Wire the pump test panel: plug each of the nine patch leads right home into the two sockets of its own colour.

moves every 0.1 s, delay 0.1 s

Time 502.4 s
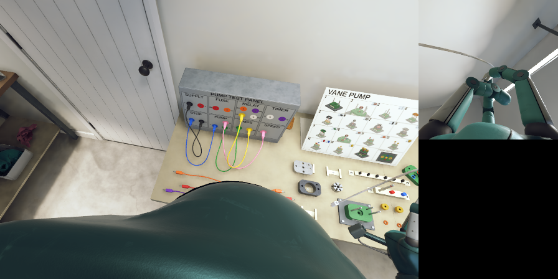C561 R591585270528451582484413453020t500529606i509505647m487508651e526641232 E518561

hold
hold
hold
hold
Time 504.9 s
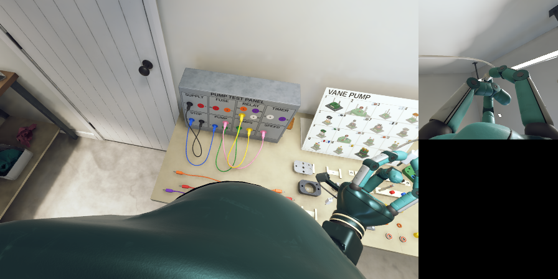C561 R587589288553437556457423454020t500529606i509505647m486508651e492647243 E518561

R494505517503513496500
R496505515503512496500
R496504515502511497500
R496503514502509497500
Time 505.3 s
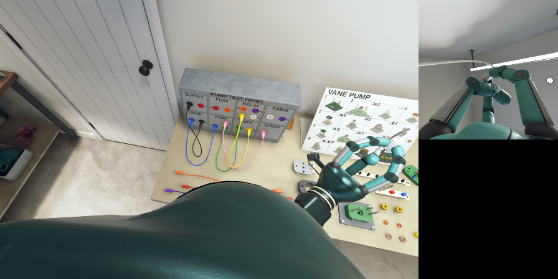C561 R584591295559431541443428460020t500529606i509505647m486508651e486646238 E518561

R496503513502509497500
R496503513501509497500
R496503513501510496500
R496504514502511496500
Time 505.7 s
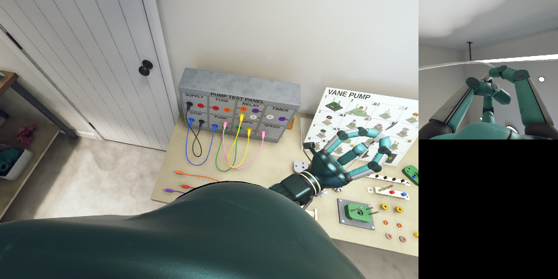C561 R582593301561427532436431466020t500529606i509505647m486508651e489646236 E518561

R495505516502512496500
R492507517502513496500
R487512517501512497500
R479519514500510499500
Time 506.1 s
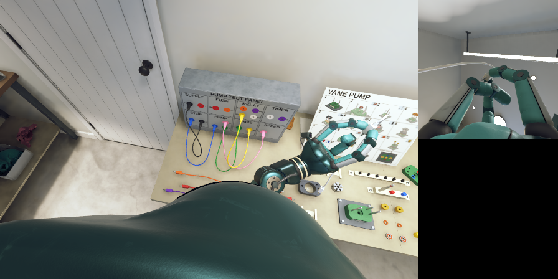C561 R580595307561423520427436476020t500529606i509505647m486508651e495647240 E518561

R472526509500507502500
R466534504499503506500
R462539501498500509500
R460541499497498510500
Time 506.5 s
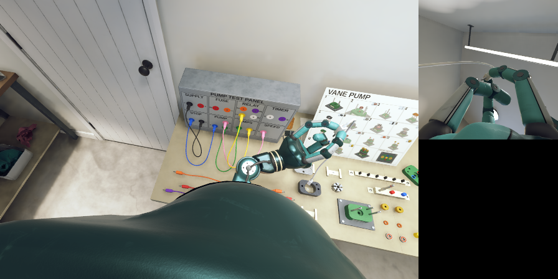C561 R569606311565425514427433484020t500529606i509505647m486508651e496647239 E518561

R460542499497497510500
R461543499497498510500
R461543499497498510500
R460543500497498510500
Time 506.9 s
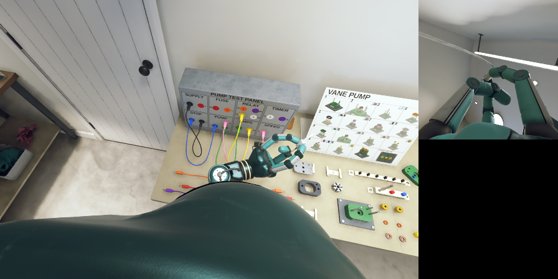C561 R553623312575436519438423484020t500529606i509505647m486508651e497646232 E518561

R460543500497498511500
R460543500497498511500
R460543500497498511500
R460543501497498510500
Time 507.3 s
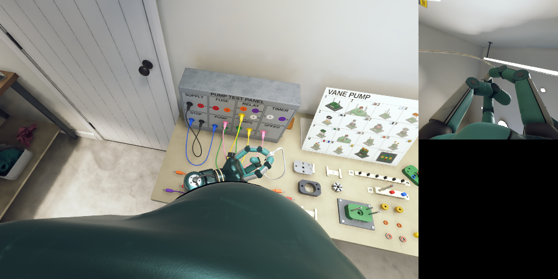C561 R536641311582449524451414486020t500529606i509505647m486508651e501646233 E518561

R459541501497497510500
R457537503497496510500
R455533505497494509500
R451527507497493507500
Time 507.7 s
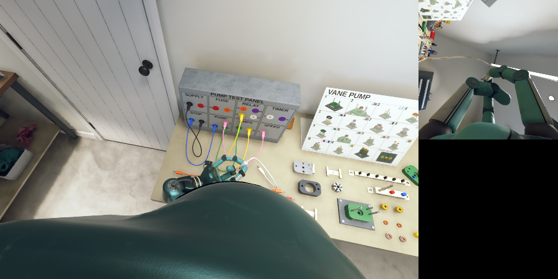C561 R519658312587461529463408487020t500529606i509505647m486508651e499647241 E518561

R448522509497491506500
R446519510497490505500
R446518511497489505500
R449517511497491506500
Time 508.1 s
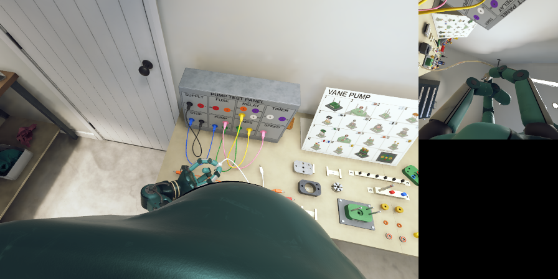C561 R498668315586469541472405487020t500529606i509505647m486508651e491647249 E518561

R456516511496494507500
R464516511495498509500
R473515510494503511500
R480514510493507513500
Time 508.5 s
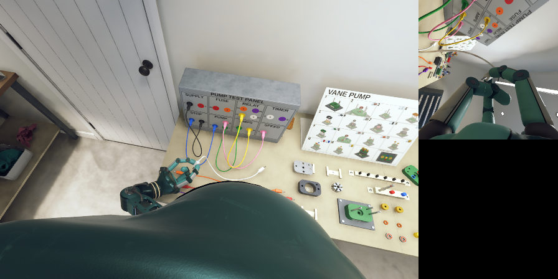C561 R480675320584479550482402489020t500529606i509505647m486508651e479644256 E518561

R486514510492510514500
R489514510493511515500
R489514510493511515500
R489514510494511516500
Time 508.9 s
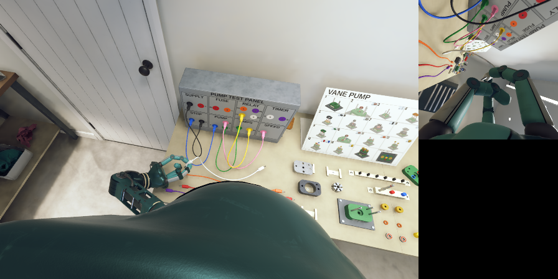C561 R473681324592500540500400500020t500529606i509505647m486508651e470640264 E518561

R489514510495511516500
R490514510495511516500
R490513510496511516500
R490513510496511516500
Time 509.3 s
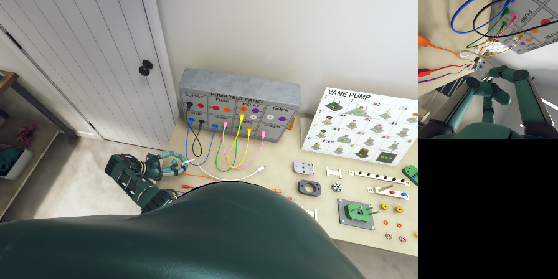C561 R469688327594523524523403506020t500529606i509505647m486508651e465635273 E518561

R490513510497511516500
R490514510498512517500
R491514510499512517500
R492514510499511517500
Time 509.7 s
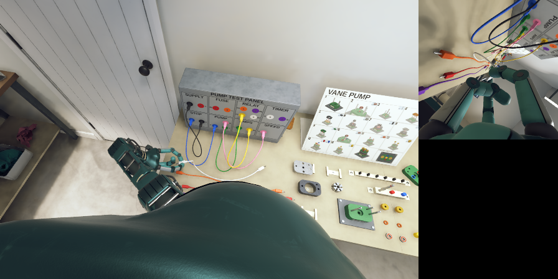C561 R464694331589545507545411504020t500529606i509505647m486508651e463630282 E518561

R491514510500511517500
R491514510501511516500
R491513510501511516500
R492514510502511516500
